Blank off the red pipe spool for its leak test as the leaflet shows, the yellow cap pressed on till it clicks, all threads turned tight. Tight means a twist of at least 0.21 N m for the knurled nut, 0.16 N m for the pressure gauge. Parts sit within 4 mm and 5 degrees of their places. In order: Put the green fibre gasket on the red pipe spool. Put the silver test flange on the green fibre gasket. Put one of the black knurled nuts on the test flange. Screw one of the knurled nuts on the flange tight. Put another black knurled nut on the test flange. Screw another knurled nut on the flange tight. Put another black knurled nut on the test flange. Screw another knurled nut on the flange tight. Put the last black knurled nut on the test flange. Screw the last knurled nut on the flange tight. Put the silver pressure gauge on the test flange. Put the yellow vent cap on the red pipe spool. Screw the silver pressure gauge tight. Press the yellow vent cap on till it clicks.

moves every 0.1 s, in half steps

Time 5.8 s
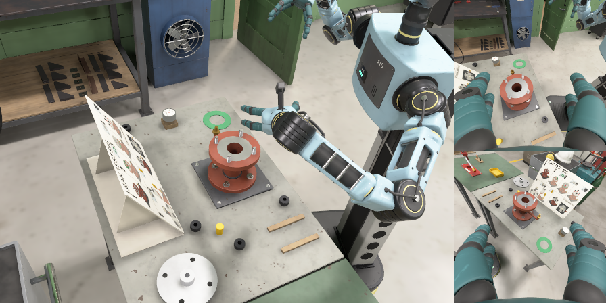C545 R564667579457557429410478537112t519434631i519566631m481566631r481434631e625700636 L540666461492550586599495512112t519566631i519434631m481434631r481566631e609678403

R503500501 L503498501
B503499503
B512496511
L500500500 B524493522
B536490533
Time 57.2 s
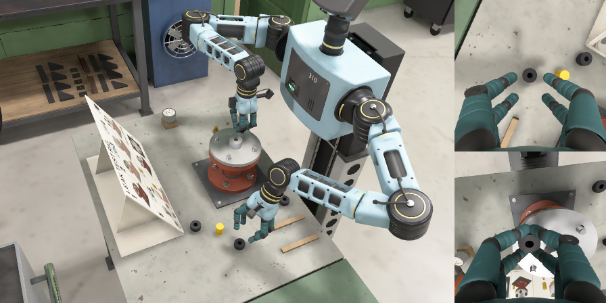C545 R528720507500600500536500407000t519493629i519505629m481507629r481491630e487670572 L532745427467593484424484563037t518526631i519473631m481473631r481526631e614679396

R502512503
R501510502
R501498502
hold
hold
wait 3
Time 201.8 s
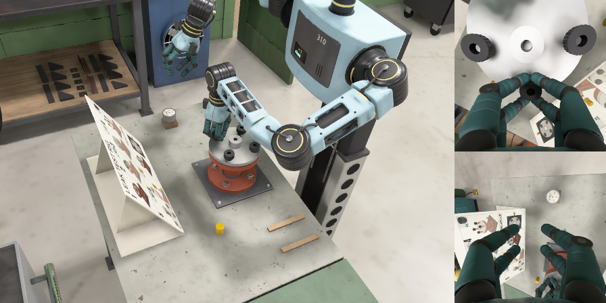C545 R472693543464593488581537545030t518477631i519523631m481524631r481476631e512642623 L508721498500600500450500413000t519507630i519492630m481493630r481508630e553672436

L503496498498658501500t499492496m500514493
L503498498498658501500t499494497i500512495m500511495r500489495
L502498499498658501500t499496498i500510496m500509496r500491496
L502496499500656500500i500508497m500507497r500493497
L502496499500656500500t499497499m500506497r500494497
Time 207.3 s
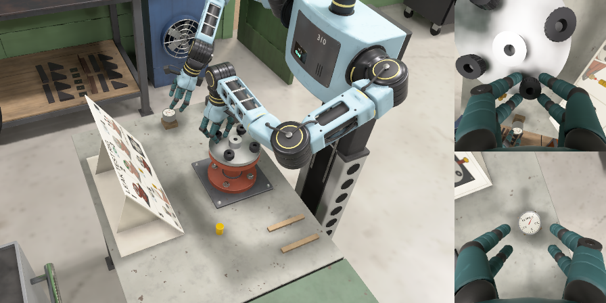C545 R471737558463593495489501599056t518464631i519536631m481536631r481464631e515650624 L508721498500600500441500420023t518520631i519481631m481480631r481519631e552669435

L504500500500348500500
L502500499500348500500
L502500499500358500500
L502500499500396500500
hold
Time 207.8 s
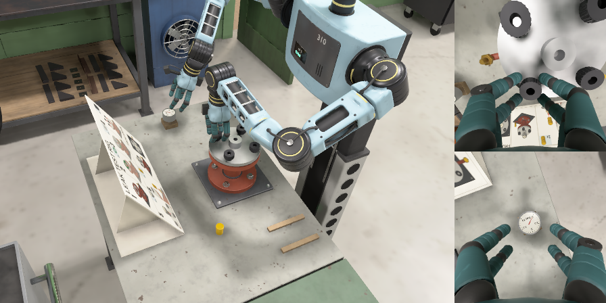C545 R471737558463593495489501599056t518464631i519536631m481536631r481464631e515650624 L508721498500600500526500403023t518520631i519481631m481480631r481519631e554675438

hold
hold
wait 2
L504498500500504500500t500496500i500505500m500504500r500496500
L504498500500512500500
L504498500500530500500t500496500i500505500m500504500r500496500
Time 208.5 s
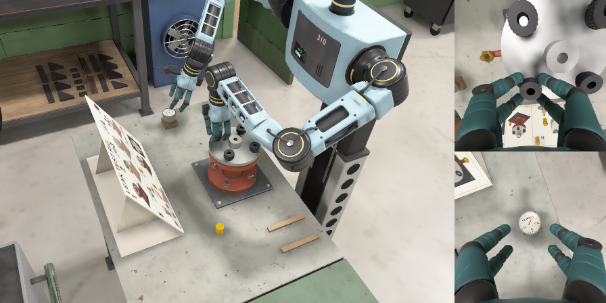C545 R471737558463593495489501599056t518464631i519536631m481536631r481464631e514650624 L508721498500600500533500406018t518517631i519484631m481483631r481517631e554676438

L503500498501554502500t500496500i500505500m500504500r500496500
L503500498501590502500t500496500i500505500m500504500r500496500
L502500499500622500500t500496500m500504500r500496500
L503498498500644500500t501500500i500501500m500501500r500499500e489474493
L503498501500652500500t500496499i500508497m500507498r500492497
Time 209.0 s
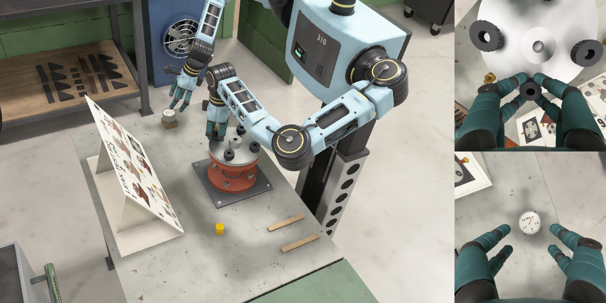C545 R471737558463593495489501599056t518464631i519536631m481536631r481464631e514650624 L508721498500600500471500404008t519512631i519488631m481488631r481513631e553672436

L503498498500656500500t500492497i500515494m500513495r500486494
L504498500500658500500t500489495i500518491m500517492r500482492
L503498498500658500500i500516492
L502498499500658500500t499491496i500515492r500485493
L502498499501658502500t499492497
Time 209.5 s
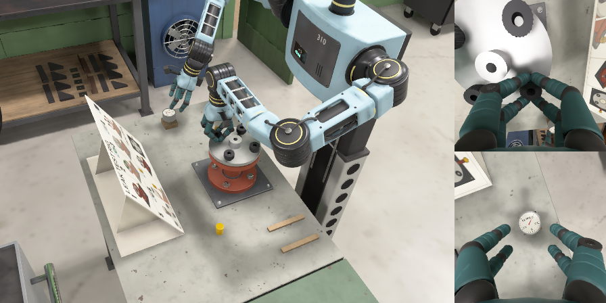C545 R471737558463593495489501599056t518464631i519536631m481536631r481464631e514649624 L508721498500600500401500483000t519508629i519493630m481493629r481509630e551666434

L502496499501658502500
L503496501501658502500
L503498501498658501500
L503498501498658501500
L503498501500658500500
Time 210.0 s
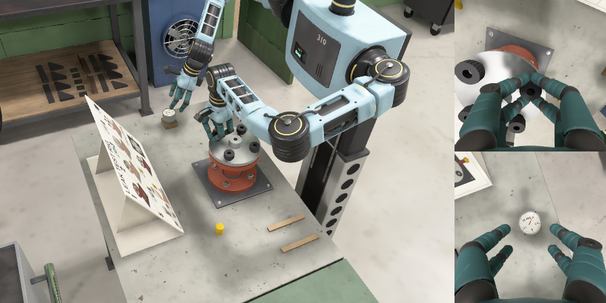C545 R471737557463593495489501599056t518464631i519536631m481536631r481464631e515649624 L508721498500600500441500581000t519507629i519493630m481493629r481508629e549660434

L503498501500656500500
L503498501500656500500
L503496501501658502500
L504496500500658500500
L504498500500658500500
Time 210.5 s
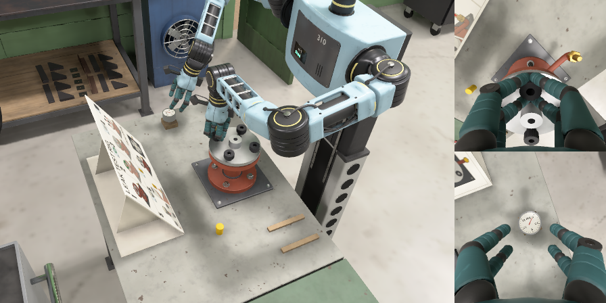C545 R471737558463593495489501599056t518464631i519536631m481536631r481464631e515649624 L508721498500600500545500589000t519507629i519492630m481493629r481508629e548655433

L504498500500658500500
L506498501500658500500
L506498501500658500500
L506498501500658500500
L504498500500658500500
